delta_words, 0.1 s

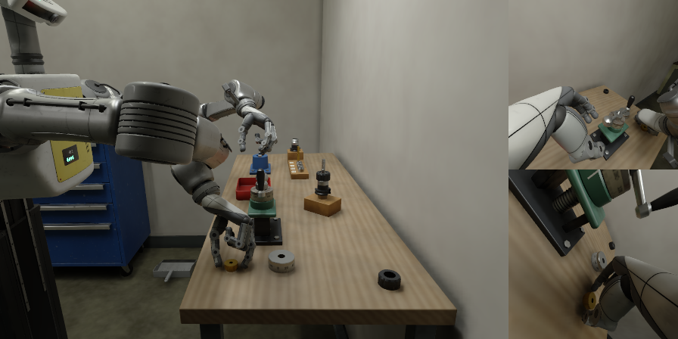R -61 396 651, -7 86 -51, 99 0 -12, 24, tips 14 22 134, 16 78 135, 7 47 71, -11 46 63. L -11 209 951, -25 76 -60, -92 0 39, 45, tips 14 -20 134, 25 -81 135, 6 -81 135, -11 -43 71. Camera 413, -1 28 96, 100 3 0

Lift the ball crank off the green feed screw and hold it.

R right 0 open 4t499498500i500504500m500500507r500499506 L right 0 open 1t500500500i500500500m500500500r500500501
